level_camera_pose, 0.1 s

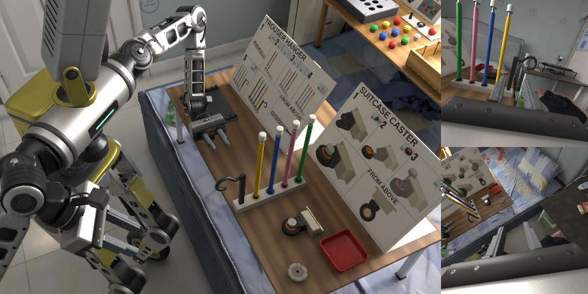R -159 695 383, 64 77 4, 7 -1 -100, 38. L -1 1026 884, 42 -9 -90, -91 0 -42, 34. Base. Camera 1455, 0 76 65, 100 0 0
R460674346564577504507499400038 L500756471542491410409500458034 B500500500

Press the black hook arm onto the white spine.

L499756473542491410409500458034
